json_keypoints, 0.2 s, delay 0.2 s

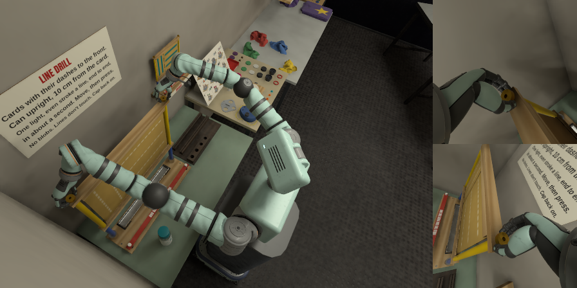R 615 -126 623, 0 0 -100, 60 80 0, 24, tips 13 22 104, 20 58 105, 5 59 105. L 586 434 624, 0 0 -100, 5 -100 0, 22, tips 13 -23 104, 20 -56 105, 6 -59 105. Base. Camera 65 466 1481, 21 -51 -84, -85 -52 10
{"right": {"points": [615.8, -126.4, 743.1, 602.1, -143.8, 623.2, 628.3, -108.8, 623.1], "thumb": [13.2, 22.4, 104.2], "index": [19.6, 58.4, 104.9], "middle": [5.1, 59.0, 104.9]}, "left": {"points": [585.6, 434.7, 744.2, 586.8, 412.9, 624.3, 584.7, 455.3, 624.1], "thumb": [12.7, -22.5, 104.3], "index": [20.0, -56.3, 105.1], "middle": [5.6, -58.7, 105.1]}, "base": [0.0, 0.0, 0.000]}

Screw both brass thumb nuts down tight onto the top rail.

{"right": {"points": [616.4, -128.5, 740.3, 603.5, -133.8, 620.3, 627.9, -122.5, 620.2], "thumb": [14.3, 40.2, 98.9], "index": [18.7, 49.1, 103.0], "middle": [5.2, 49.8, 102.0]}, "left": {"points": [585.7, 433.0, 741.5, 579.9, 420.7, 621.6, 591.1, 444.2, 621.4], "thumb": [13.3, -32.3, 101.2], "index": [19.6, -51.8, 103.9], "middle": [4.7, -52.0, 103.2]}, "base": [-0.1, 0.0, 0.000]}
